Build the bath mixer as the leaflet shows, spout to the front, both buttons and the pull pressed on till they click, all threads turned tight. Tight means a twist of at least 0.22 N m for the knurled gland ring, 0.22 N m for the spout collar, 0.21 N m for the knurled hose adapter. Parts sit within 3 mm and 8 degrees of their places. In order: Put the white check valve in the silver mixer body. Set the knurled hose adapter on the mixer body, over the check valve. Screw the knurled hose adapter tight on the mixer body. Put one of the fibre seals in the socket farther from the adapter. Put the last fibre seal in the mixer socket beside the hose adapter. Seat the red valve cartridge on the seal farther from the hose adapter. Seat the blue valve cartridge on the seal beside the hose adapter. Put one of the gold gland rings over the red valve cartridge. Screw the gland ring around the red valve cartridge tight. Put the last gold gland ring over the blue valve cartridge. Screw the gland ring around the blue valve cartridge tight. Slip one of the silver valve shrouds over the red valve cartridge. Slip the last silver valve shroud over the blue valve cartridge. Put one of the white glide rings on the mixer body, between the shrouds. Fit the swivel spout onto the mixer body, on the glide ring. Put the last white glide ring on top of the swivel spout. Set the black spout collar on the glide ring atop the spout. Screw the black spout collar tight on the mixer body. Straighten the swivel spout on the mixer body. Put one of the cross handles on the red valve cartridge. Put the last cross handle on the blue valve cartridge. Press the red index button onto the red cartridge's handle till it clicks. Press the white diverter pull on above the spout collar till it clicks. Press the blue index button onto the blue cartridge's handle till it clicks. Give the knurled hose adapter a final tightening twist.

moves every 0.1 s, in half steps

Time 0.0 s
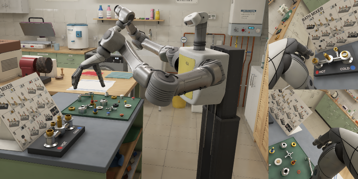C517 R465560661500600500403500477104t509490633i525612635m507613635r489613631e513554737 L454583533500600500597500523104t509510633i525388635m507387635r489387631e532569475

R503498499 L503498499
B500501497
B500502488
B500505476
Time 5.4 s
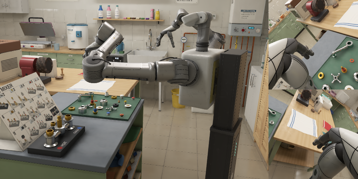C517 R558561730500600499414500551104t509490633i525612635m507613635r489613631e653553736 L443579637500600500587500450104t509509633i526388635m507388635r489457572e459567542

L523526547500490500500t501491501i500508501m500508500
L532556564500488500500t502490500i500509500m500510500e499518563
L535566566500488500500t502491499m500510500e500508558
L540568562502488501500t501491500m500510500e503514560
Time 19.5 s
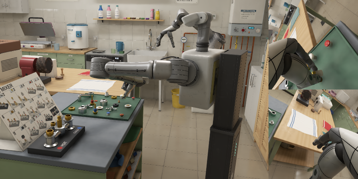C517 R558561730500600499414501551104t509490633i525612635m507613635r489613631e653553736 L487640673461592501499500400003t516465635i517440636m507451568r489453560e462573573

L519512484498500541500t501484495
L519514484501500540500t501484495
L519514484501500540500t501484495e520516552
L518514483498500541500t501484495
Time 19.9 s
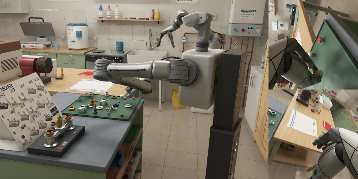C517 R558561730500600499414501551104t509490633i525612635m507613635r489613631e653553736 L490642670435576501499501400004t516465635i517440636m507451568r489453560e465577583

L517514484498500541500t501484495
L514510488499500532500t501484495
L507504492500500516500t501484495
Lt501484495
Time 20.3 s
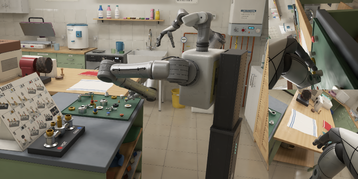C517 R558561730500600499414501551104t509490633i525612635m507613635r489613631e653553736 L492644667418557501498500400004t516465635i517440636m507451568r489453560e469581591

Lt500488497i502511496
Lt499491498i501508497r500501501
L501502498t499491498m500501502r500501502
L501506498t499490497
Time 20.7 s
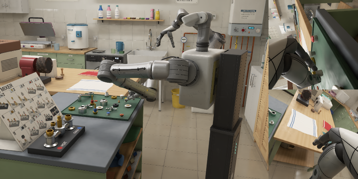C517 R558561730500600499414500551104t509490633i525612635m507613635r489613631e653553736 L492644667417556501498500400004t516466635i517440636m507452569r489454561e469581591

L501510498t499490497r500501502
L499512497t499490497m500500501
L500512496t499491498m500500501
L500510496t499491498
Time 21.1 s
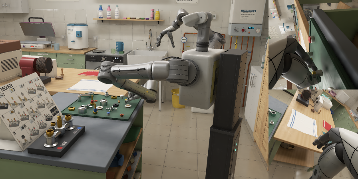C517 R558561730500600499414500551104t509490633i525612635m507613635r489613631e653553736 L492647667417557501498500400004t516466635i517439636m507452570r489455563e469583591

L501506498t500495499i501504499
L501502498t500499500i500499500m500500499
Lt500501500
hold
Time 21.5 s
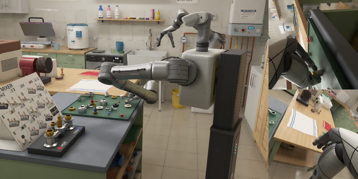C517 R558561730500600499414500551104t509490633i525612635m507613635r489613631e653553736 L492648667418557501498500400006t516467635i517438636m507452570r489455563e470584591

Lt500501500i500499500
hold
Lt499505499i499494499m500500501
Lt499506499i499490499m500499504r500501504
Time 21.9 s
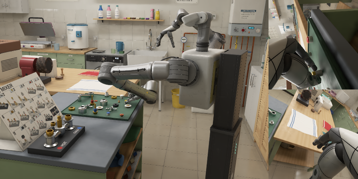C517 R558561730500600499414500551104t509490633i525612635m507613635r489613631e653553736 L492648667418557501498500400008t515469635i517436636m507452570r489455563e470584591

Lm500500505r500501506
Lt500502500m500500504r500501506
Lt500499500r500501504
Lm500500502
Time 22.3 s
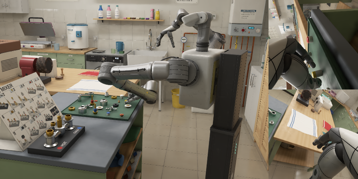C517 R558561730500600499414500551104t509490633i525612635m507613635r489613631e653553736 L492648667418557501498500400017t515473634i516428635m507452575r489456570e470584591

L504492498t500498500m500500502r500500502
L513480498m500500502
L518470497500498496500m499500502e502484508
L515466498502496489500m499500502e497480501
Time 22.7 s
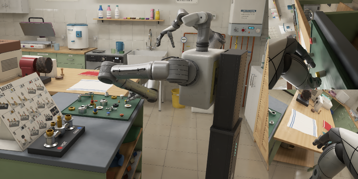C517 R558561730500600499414500551104t509490633i525612635m507613635r489613631e653553736 L494645667418558501499500400015t515471634i516427635m507452578r489456571e470582592

L507468497504494479500m500500502e488482481
L496472495506490464500
L489476496506488455500m500500502
L484478495506488452500
